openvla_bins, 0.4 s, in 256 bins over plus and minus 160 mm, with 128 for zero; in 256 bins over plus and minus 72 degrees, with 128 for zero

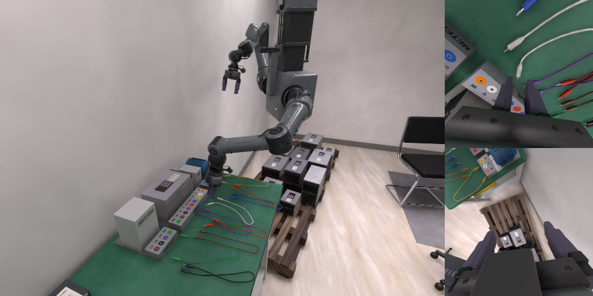R 50 -375 1500, -14 92 37, -74 -34 58, 94. L -59 240 1197, -18 91 38, 33 42 -85, 25. Base. Camera 817, -2 -89 -45

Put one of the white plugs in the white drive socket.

128 128 128 128 128 128 255 129 156 142 128 130 128 68 128 128 128
